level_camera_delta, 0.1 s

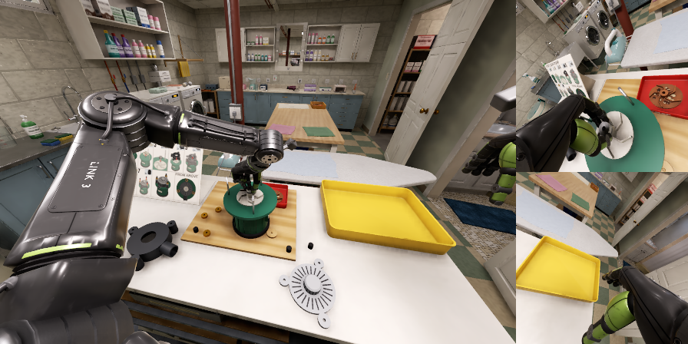R 469 215 289, 0 100 -1, 50 1 87, 96, tips 15 -12 123, 21 106 124, 4 106 125, -13 107 122, -28 104 102. L -28 368 464, -1 100 -1, 61 0 -79, 16, tips 16 -31 124, 24 -62 125, 6 -62 125, -10 -40 62, -21 -40 56. Base. Camera 1424, 0 55 84, 100 0 0

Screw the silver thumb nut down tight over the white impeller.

R500500501500500500500 L501502499499556499485t500481493i498512496m500510496r500500497l500500499 B500500500
